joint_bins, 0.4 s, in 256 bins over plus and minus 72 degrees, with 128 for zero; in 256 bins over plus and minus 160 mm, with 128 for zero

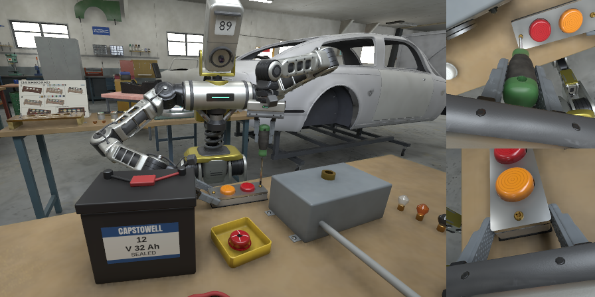R joints 41 50 -55 99 -68 59 -69, 416 -92 27, -4 84 -54, 100 5 0, 71. L joints 123 27 -108 103 -63 82 43, 404 77 207, 1 1 -100, -45 -90 -1, 33. Torso joints 476. Base. Camera 1065 -221 426, -91 23 -34, 23 97 2

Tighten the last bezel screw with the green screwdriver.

128 128 128 128 128 128 128 138 138 123 115 126 138 120 208 3 128 128 128 128
